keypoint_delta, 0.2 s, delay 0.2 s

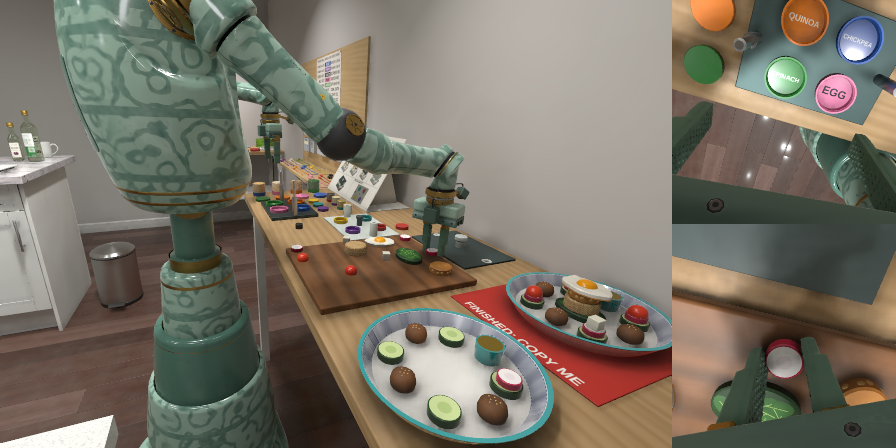R 250 319 775, 0 100 0, 74 0 -67, 29. L -229 166 1242, 0 100 0, 44 0 -90, 110. Base. Camera 357, 1 32 95, 100 -2 0

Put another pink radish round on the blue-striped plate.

R488472426503501496496501502 L500500500 B500500500
